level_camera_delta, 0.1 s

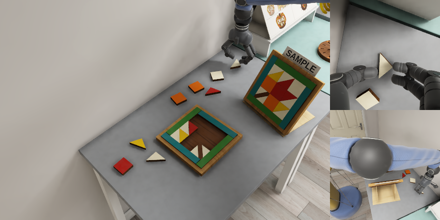R 292 1005 1217, 1 100 0, 85 0 -53, 30, tips 0 -27 159, 15 25 160, -15 25 160. Base. Camera 1045, -4 74 67, 100 6 0

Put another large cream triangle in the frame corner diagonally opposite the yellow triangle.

R500503500500500500501t500500500i500500500m500500500 B500500500
